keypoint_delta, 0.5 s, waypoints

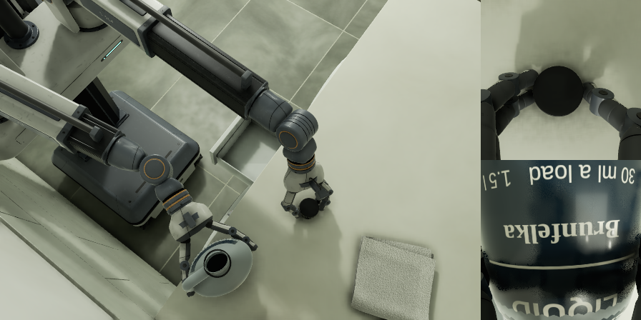R -42 777 44, 56 21 -80, 82 1 58, 126, tips 0 -77 144, 12 76 145, -12 79 144. L 163 860 187, 21 87 -45, -91 0 -42, 43, tips 0 28 146, 12 -30 147, -12 -33 147. Camera 1777, 0 94 34, 100 0 0

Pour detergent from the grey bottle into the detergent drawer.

R499500500511500508491500493t500535508i500470507m500469507 L501501499516501509481502494t500472488i500525493m500523494
